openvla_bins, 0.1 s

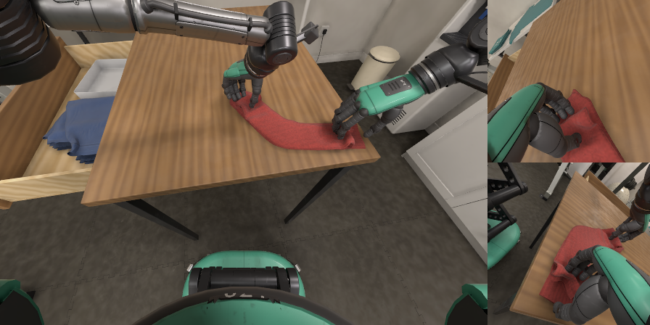R 272 -72 418, -1 51 86, -100 1 -2, 52, tips 15 13 124, 21 80 125, 4 81 125, -13 81 122, -27 83 109. L 9 -181 484, 0 51 86, 57 70 -42, 32, tips 15 -24 124, 21 -70 125, 4 -70 125, -12 -69 122, -28 -72 110. Base. Head 0 46. Camera 1186, 0 -51 -86

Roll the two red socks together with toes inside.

128 125 123 128 128 128 138 128 128 128 128 128 128 128 128 128 128 128 128 128 128 128 128 124 121 128 128 128 149 128 125 128 128 128 128 128 128 128 128 123 128 129 128 127 128 128 128 128 128
